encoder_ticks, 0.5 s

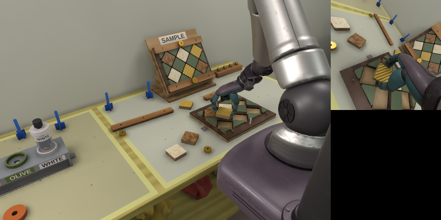R joints 23 47 -22 111 -93 -50 37, 448 -182 66, 1 0 -100, 86 52 1, 51, tips 15 13 125, 23 79 125, 6 79 125, -10 42 56, -22 41 51. Torso joints 724. Base. Camera -134 464 610, 72 -45 -53, -55 -83 -4
2304,2578,1801,3316,985,1485,2473,51,15,13,125,23,79,125,6,79,125,-10,42,56,-22,41,51,724,0,0,2048

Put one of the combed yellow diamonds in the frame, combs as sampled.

2391,2655,1760,3182,820,1340,2435,36,15,25,124,23,73,125,6,73,123,-10,42,57,-21,41,51,724,0,0,2048
